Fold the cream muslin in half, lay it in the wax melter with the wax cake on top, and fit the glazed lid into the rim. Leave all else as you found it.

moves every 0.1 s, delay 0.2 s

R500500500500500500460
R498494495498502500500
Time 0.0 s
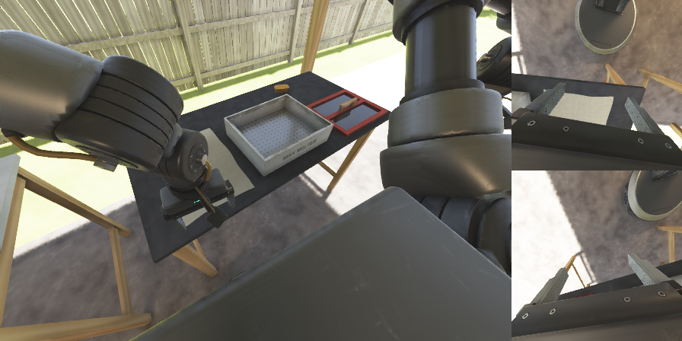C552 R622583340500600500411500454110e563495346 L472594293500600500411500454110e418494283 E472552

R496486487495505499500
R494475478492509498500
R491466471489512497500
R490461466487514496500
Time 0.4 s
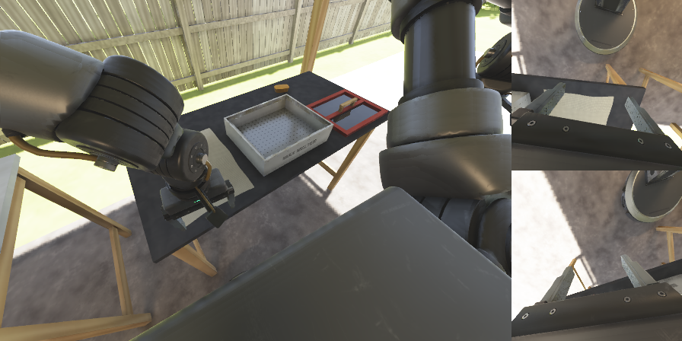C552 R621579337501600496409499458079e561494346 L472594293500600500411500454110e418494283 E472552

R489460465486515496500
R489460465486515497500
R489459465485515497500
R490459465485514497500
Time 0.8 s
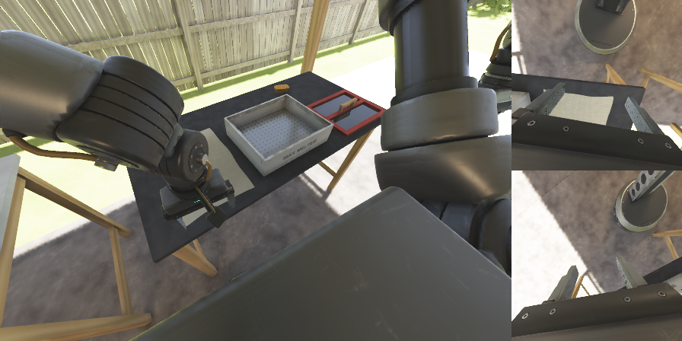C552 R618564324503598478403498477070e552490343 L472594293500600500411500454110e419494283 E472552

R489459465485515497500
R488459466486515497500
R486459467486515496500
R485461468486515496500
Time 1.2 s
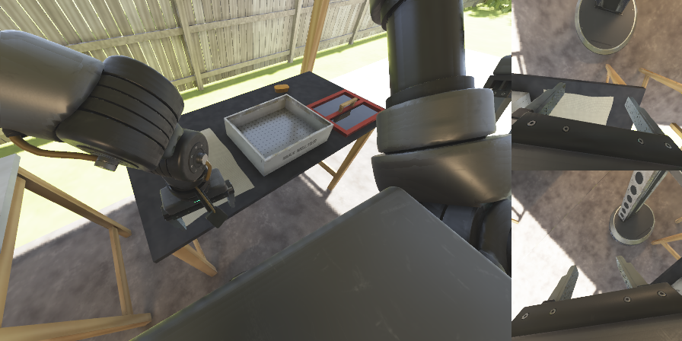C552 R613548310501592460400500497070e546487340 L472594293500600500411500454110e419494283 E472552

R483462470486516496500
R481463472487516496500
R479464474487517496500
R477465476488517496500
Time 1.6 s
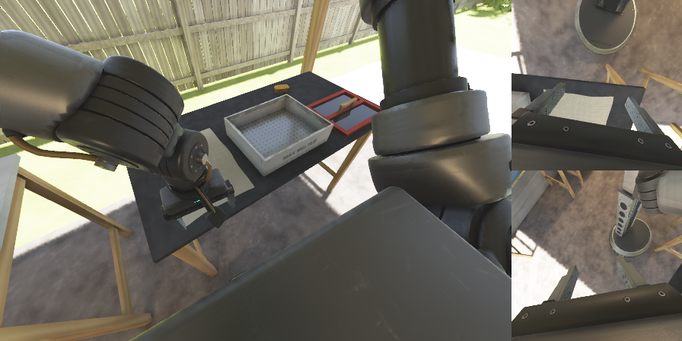C552 R606530296495582443402508520070e540487339 L472594293500600500411500454110e419494283 E472552

R476467478488517495500
R474468479488517495500
R473469481489517495500
R472470482489517495500
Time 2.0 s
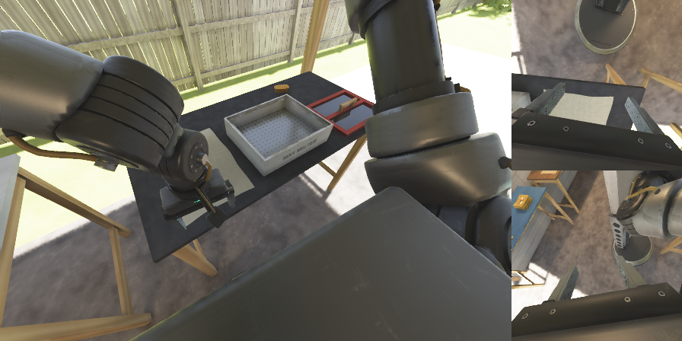C552 R598519288487574434409517538070e537490341 L472594293500600500411500454110e419494283 E472552

R472471483489517495500
R472472485489517495500
R471474489489517494500
R469479493489517493500
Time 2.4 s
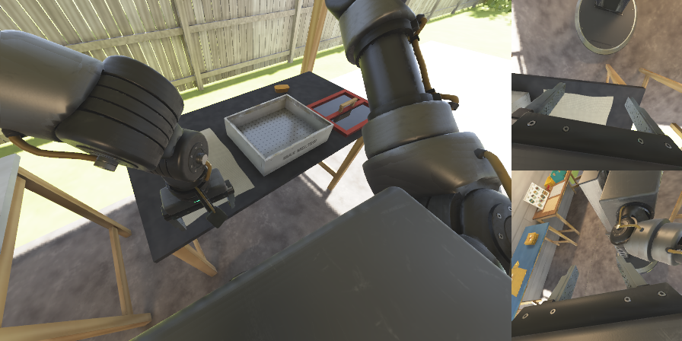C552 R586507281476566429422530554070e547505352 L472594293500600500411500454110e419494283 E472552

R467483498489516493500
R465488503489516493500e612528467
R464493508490517492500
R463498513490517491500
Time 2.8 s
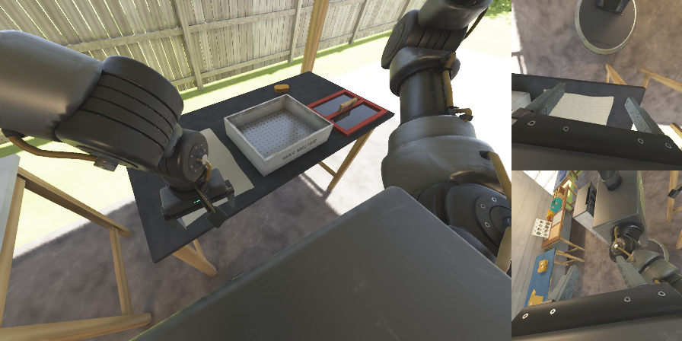C552 R571498279466559427441547566070e594527351 L472594293500600500411500454110e418494283 E472552

R463502518490516491500
R462506522490515491500
R463510526490515491500
R464513527491515491500
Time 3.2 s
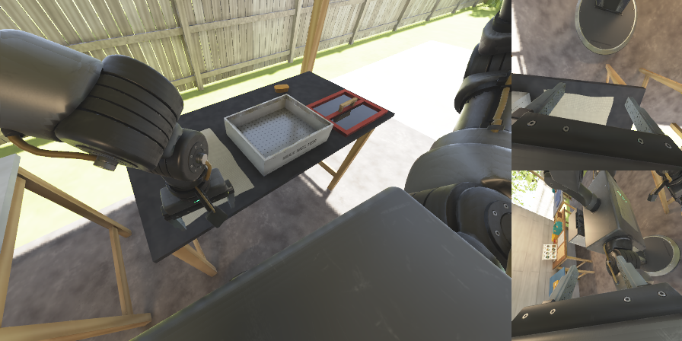C552 R558498284459555427461561568070e617528337 L472594293500600500411500454110e418494283 E472552

R464516529492516491500
R465519530494516490500
R468522531495516489500
R471527531497517488500
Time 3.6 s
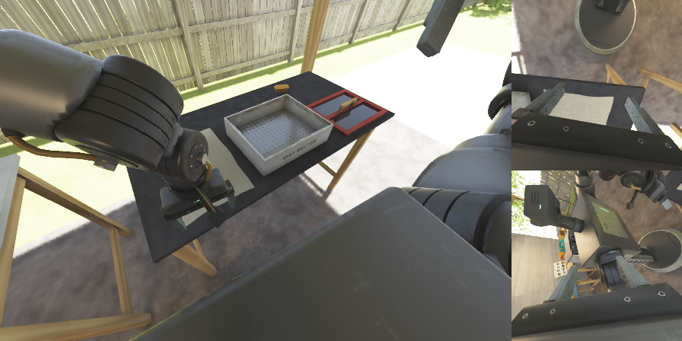C552 R544504295453552429483574565070e627527326 L472594293500600500411500454110e418494283 E472552

R475532532499517487500
R480536531501516487500
R486539531503515486500
R490543531505515485500
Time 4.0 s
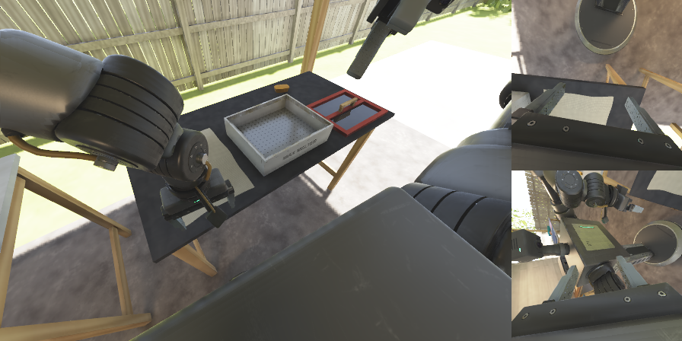C552 R533515308448557436510578562070e625520326 L472594293500600500411500454110e419494283 E472552

R494545531506515485500e491484501
R497546531507514485500e492487502
R499547531507514485500e491489504
R499547530507514485500
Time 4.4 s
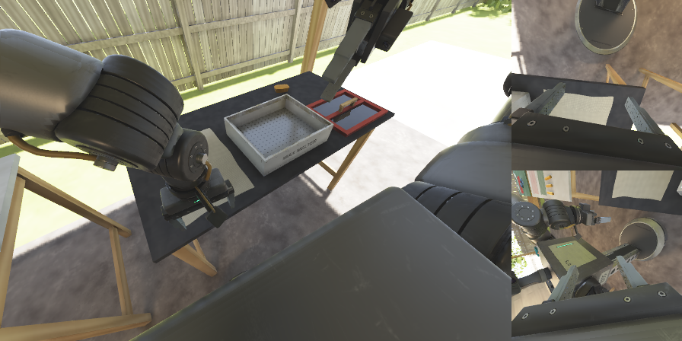C552 R529532320450570449537570561070e622513327 L472594293500600500411500454110e419494283 E472552

R499546530507513485500
R500542528507512486500
R500533522506510489500
R500523515505507493500
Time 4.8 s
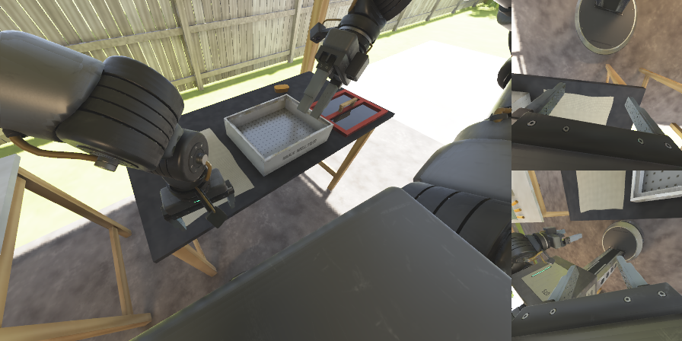C552 R529551332458583464560555557070e617510330 L472594293500600500411500454110e418494283 E472552

R500511507
R501503502501501499500
hold
hold
